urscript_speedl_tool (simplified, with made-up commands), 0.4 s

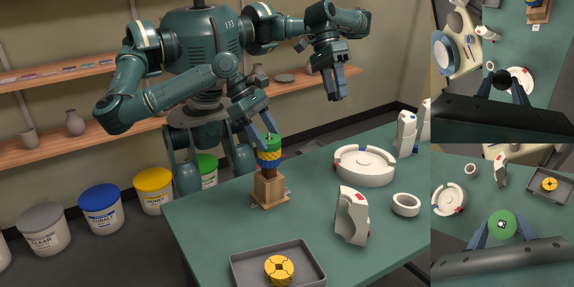R 100 396 689, 45 83 -33, -59 0 -81, 59. L 285 326 773, 14 86 -49, -23 51 83, 37. Base. Camera 580, -4 50 87, 100 8 0

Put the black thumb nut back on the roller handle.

right: speedl(in_tool([-0.002, 0.000, 0.003, 0.00, 0.00, 0.00]), a=5)
right: rq_move(85)
left: speedl(in_tool([0.000, 0.000, 0.000, 0.00, 0.00, 0.00]), a=5)
left: rq_move(183)
set_base([0.000, 0.000, 0.000])
